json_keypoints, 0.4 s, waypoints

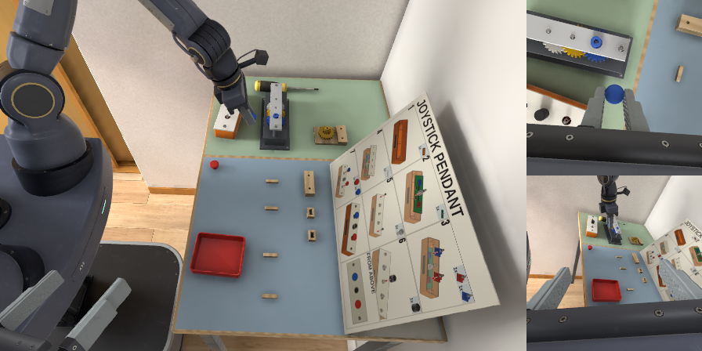R 330 -191 1121, 32 89 -32, 90 -18 40, 110. L 494 307 914, 35 5 -94, 15 -99 0, 22. Base. Camera 543 -302 1524, -1 57 -82, 100 4 1
{"right": {"points": [292.0, -298.6, 1159.4, 271.9, -180.0, 1095.0, 388.6, -202.9, 1147.6]}, "left": {"points": [452.3, 300.6, 1026.7, 497.0, 285.9, 914.3, 490.7, 327.6, 914.3]}, "base": [0.0, 0.0, 0.000]}

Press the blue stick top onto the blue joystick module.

{"right": {"points": [291.9, -298.6, 1159.4, 271.9, -179.9, 1095.0, 388.5, -202.9, 1147.7]}, "left": {"points": [395.2, 392.1, 1013.8, 437.6, 396.7, 901.2, 430.9, 415.6, 901.2]}, "base": [0.1, 0.0, 0.000]}
